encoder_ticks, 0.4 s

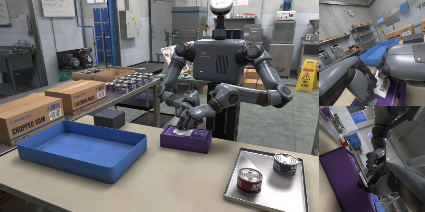R joints 28 18 -53 94 -42 -50 52, 634 37 926, 75 -13 -65, 62 48 62, 0, tips 16 43 124, 24 55 124, 6 53 125, -14 43 56. L joints 34 41 -32 100 58 -47 14, 660 81 933, 11 -39 -91, -82 48 -31, 0, tips 26 -42 81, 23 -46 123, 6 -44 75, -13 -40 67. Torso joints 634. Base. Camera 1543 490 1371, -80 -50 -32, -52 85 -2
2366,2257,1440,3114,1567,1475,2634,0,16,43,124,24,55,124,6,53,125,-14,43,56,2439,2516,1683,3186,2712,1510,2204,0,26,-42,81,23,-46,123,6,-44,75,-13,-40,67,634,0,0,2048

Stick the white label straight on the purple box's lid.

2396,2257,1409,3096,1572,1435,2587,0,21,70,111,23,41,118,6,39,117,-13,43,57,2430,2493,1664,3166,2686,1534,2202,0,25,-43,80,24,-49,124,6,-44,76,-13,-40,67,634,0,0,2048
